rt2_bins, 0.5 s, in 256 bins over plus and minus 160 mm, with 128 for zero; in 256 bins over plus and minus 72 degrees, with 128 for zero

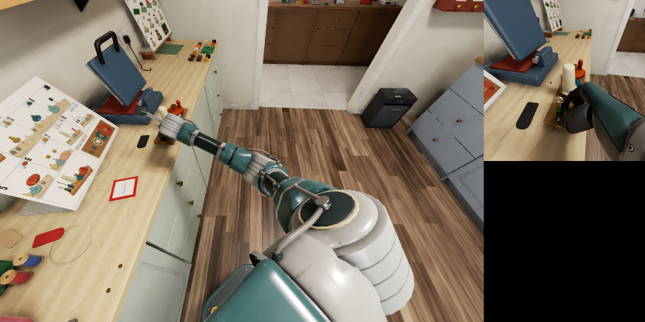R 743 -152 56, 47 42 -78, 68 -73 2, 3, tips 19 34 124, 19 60 126, 7 45 62, -10 43 56, -22 41 51. Base. Camera 110 -52 574, 45 -40 -80, -66 -75 0

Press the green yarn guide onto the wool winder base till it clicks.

0 129 128 121 128 128 128 255 128 128 128 128 128 128 128 128 128 128 128 128 128 128 128 128 128 128
